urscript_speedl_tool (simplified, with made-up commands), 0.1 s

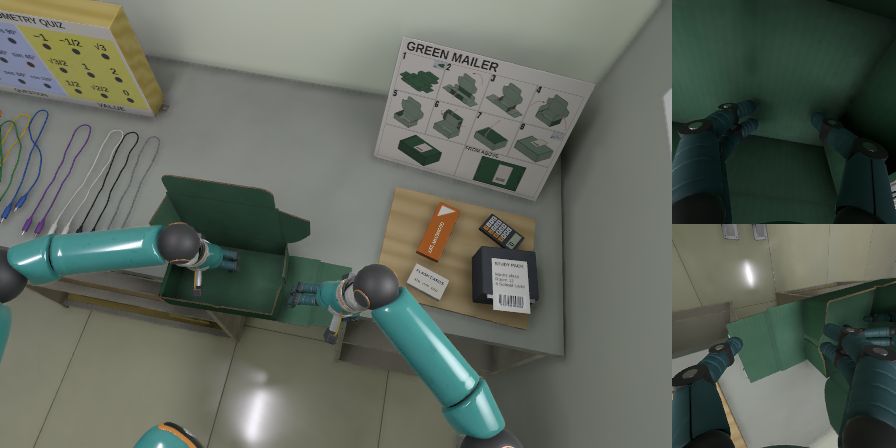R -14 910 236, -40 91 9, -88 -41 24, 88, tips 0 -56 146, 12 50 147, -12 49 147. L -250 994 356, 3 98 19, -100 3 0, 60, tips 0 39 145, 12 -39 147, -12 -37 147. Base. Camera 1855, 2 91 42, 100 -3 0

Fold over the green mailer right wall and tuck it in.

right: speedl(in_tool([-0.006, -0.090, -0.052, -0.66, -0.11, 0.06]), a=5)
right: rq_move(110)
right: set_thumb([0.000, 0.018, 0.000])
right: set_index([0.000, -0.049, -0.001])
right: set_middle([0.000, -0.035, 0.000])
left: speedl(in_tool([0.000, 0.000, 0.000, 0.00, 0.00, 0.00]), a=5)
left: rq_move(115)
left: set_thumb([0.000, 0.000, 0.000])
left: set_index([0.000, 0.010, -0.001])
left: set_middle([0.000, 0.000, 0.000])
set_base([0.000, 0.000, 0.00])
